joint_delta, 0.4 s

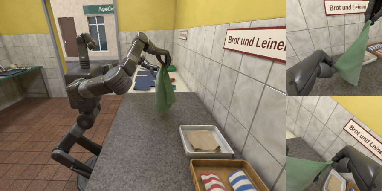R joints 114 34 -72 98 -111 82 -126, 538 -91 410, 30 11 -95, 93 16 32, 0, tips 13 47 123, 21 52 126, 3 53 126, -13 47 121, -28 49 109. L joints 92 53 -73 116 68 -51 71, 509 88 275, 15 -58 -80, -96 11 -25, 0, tips 14 -44 124, 22 -50 126, 5 -48 125, -12 -46 122, -28 -49 110. Torso joints 292. Base. Camera 376 -971 604, 2 91 -41, 100 -3 -3

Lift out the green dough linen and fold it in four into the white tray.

R501521510521504490483500t507532482i498479490m502488494r500501500l500500500 L563495514487530425442500t505467482i496521489m500509495r500500500l500500500
